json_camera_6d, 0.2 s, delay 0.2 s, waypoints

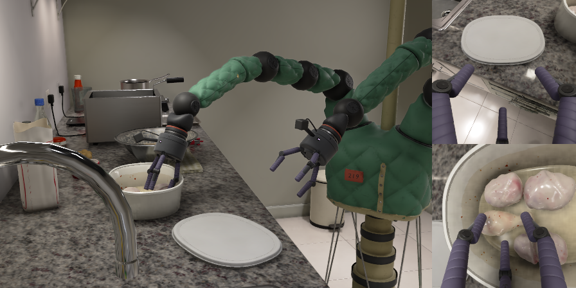R -161 119 1221, -32 93 -20, -73 -11 67, 59. L 179 92 1115, -66 71 -25, -72 -52 47, 95. Camera 466, -1 -97 -24
{"right": {"position": [-0.161, 0.119, 1.221], "rotation": [-0.598, -0.362, -0.715, -0.734, -0.110, 0.670], "gripper": 0.059}, "left": {"position": [0.179, 0.092, 1.115], "rotation": [-0.202, -0.486, -0.850, -0.719, -0.516, 0.466], "gripper": 0.095}}

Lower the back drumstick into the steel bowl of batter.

{"right": {"position": [-0.161, 0.149, 1.206], "rotation": [-0.602, -0.371, -0.707, -0.729, -0.107, 0.676], "gripper": 0.059}, "left": {"position": [0.179, 0.092, 1.115], "rotation": [-0.202, -0.486, -0.850, -0.719, -0.516, 0.466], "gripper": 0.095}}
